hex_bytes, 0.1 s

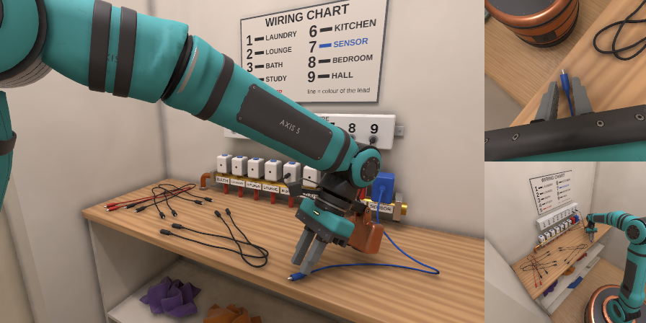R 113 332 463, -44 89 -15, -35 -1 94, 22. Camera 366, -1 25 97, 100 2 0

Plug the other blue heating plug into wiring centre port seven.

7F480081C800800800CD9
